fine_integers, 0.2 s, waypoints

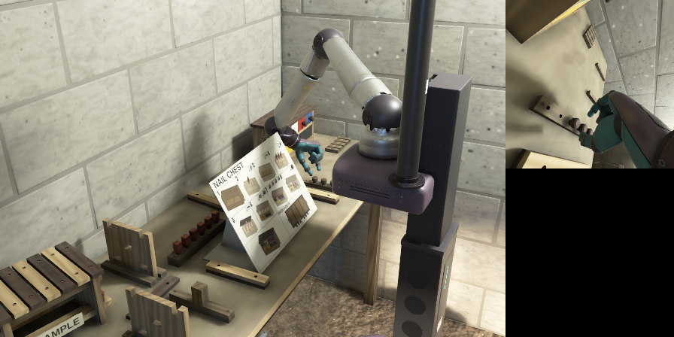R 400 -260 68, -50 7 -87, -14 -99 0, 20, tips 15 22 124, 15 72 125, 6 44 74, -10 40 66, -22 39 60. Base. Camera -397 1360 930, 50 -75 -43, -84 -54 -3
39953,-25954,6754,-29934,2083,8035,2044,1476,2235,12421,1470,7200,12535,634,4359,7394,-1024,4031,6576,-2164,3878,5986,0,0,0

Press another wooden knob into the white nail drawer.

39755,-25922,4291,-29933,2083,8040,1986,1484,2175,12421,1456,7194,12533,630,4336,7337,-1030,4029,6562,-2133,3871,5992,10,22,-2
